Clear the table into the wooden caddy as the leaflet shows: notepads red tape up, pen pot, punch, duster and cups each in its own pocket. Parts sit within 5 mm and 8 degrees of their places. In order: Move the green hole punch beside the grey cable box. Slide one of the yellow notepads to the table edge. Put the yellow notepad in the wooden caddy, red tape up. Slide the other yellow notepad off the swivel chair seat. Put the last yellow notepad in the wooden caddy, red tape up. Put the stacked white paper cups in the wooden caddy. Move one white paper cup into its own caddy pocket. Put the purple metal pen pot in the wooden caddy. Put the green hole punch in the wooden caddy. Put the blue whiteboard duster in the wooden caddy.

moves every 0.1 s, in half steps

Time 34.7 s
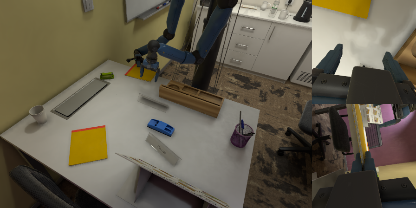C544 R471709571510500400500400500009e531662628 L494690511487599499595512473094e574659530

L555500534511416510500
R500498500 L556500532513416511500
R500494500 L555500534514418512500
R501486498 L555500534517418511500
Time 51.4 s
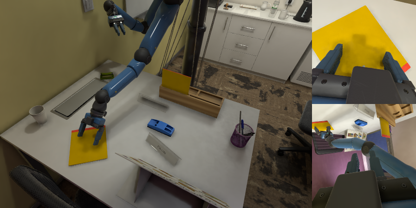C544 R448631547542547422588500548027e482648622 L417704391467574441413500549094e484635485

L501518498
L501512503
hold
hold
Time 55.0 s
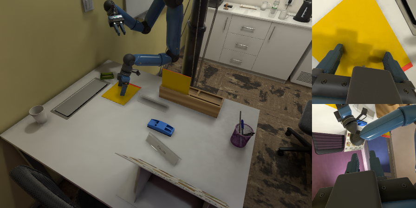C544 R448631547542547422588500548027e482648622 L447707499471595492473500596094e534662541

L538512581503490495500
L533512581502490496500
L527512585502490496500
L524512586502490496500
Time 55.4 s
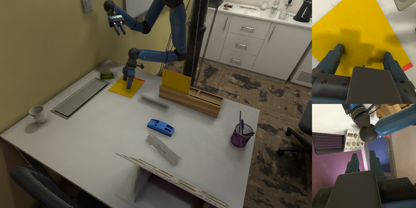C544 R448631547542547422588500548027e482648622 L454707517474596490465500594094e546660542

L524512586502490496500
L524512586502490496500
L522512585502490496500
L522512585502488496500
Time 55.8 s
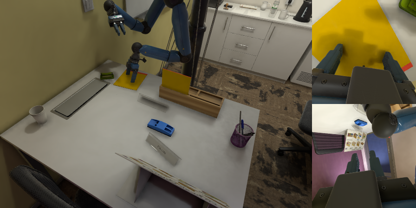C544 R448631547542547422588500548027e482648622 L458707533475596488458500591094e551659534

L522512585502488496500
L522512580501490498500
L522512573501492498500
L517512555502494496500
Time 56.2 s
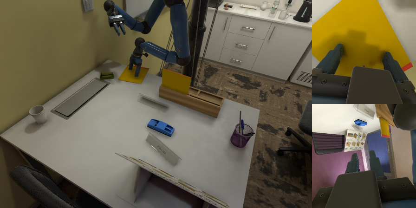C544 R448631547542547422588500548027e482648622 L463707553476596486449500586094e547659526

L512512535502496496500
L507512517501498498500
hold
hold
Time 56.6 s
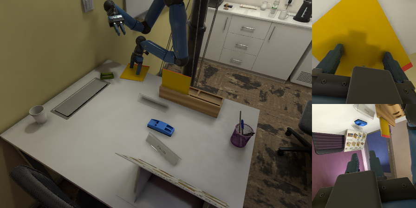C544 R448631547542547422588500548027e482648622 L464707557477596486447500585094e545660525

R495514511499500511518 L501484503
R488530523499498524500 L501456503
R479552541502496541500 L499444502
R474572556505496556500 L502452501
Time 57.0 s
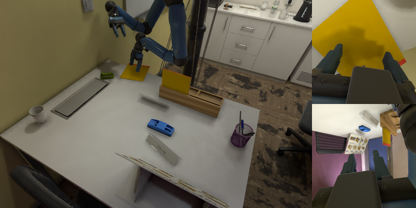C544 R445638553534554423586516549045e485651626 L464699558478597486448500585094e544660525

R475578568508492564500 L503474499
R477578573513488564500 L500492500
R478574581520484563500
R481570587525480562500 L500500500
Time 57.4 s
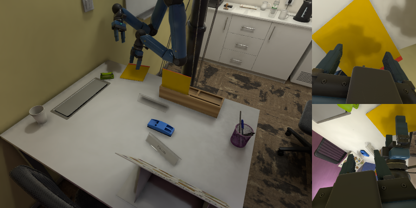C544 R440655569509572431564549559045e497657633 L464696558478597486448500585094e543661526

R488562592527478558500
R494556598531476554500
R500550603538472550500
R505544607542470546500
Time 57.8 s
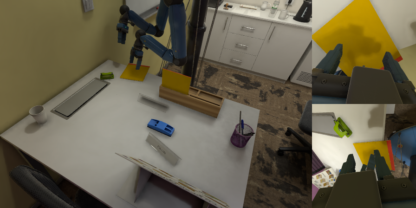C544 R439668591487586450529552581045e510661640 L464696557478597486448500585094e543660526

R512538611547468539500
R518530612550468534500
R523524612550466529500
R525518606549466522500
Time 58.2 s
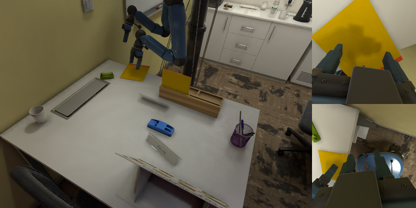C544 R443675616471593477495522597045e525663644 L464696557478597486448500585094e543660526

R522510580540474513500
R514506552527484509500
R505502525
R501500507504500500500
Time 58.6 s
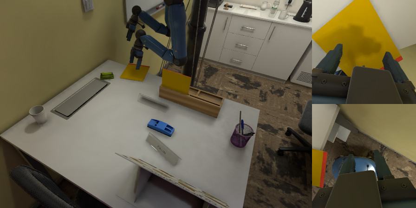C544 R446676629466594493481501598045e533663646 L464696557478597486448500585094e543660526

hold
R499500497500500500500
R501500498
hold
R500500500
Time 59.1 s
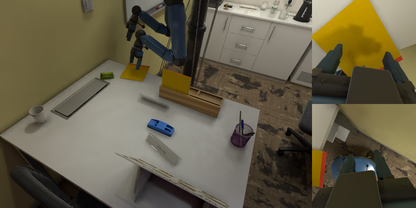C544 R446676629467594494481500598045e533663646 L464696557478597486448500585094e543660526

L501500498
hold
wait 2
B498500502
B494502508
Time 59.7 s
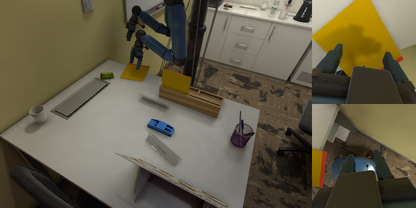C544 R446677628467594493480500598045e533663646 L465696557478597486447500585094e544660526

B488504517
B482505526
B475506535
B469508544
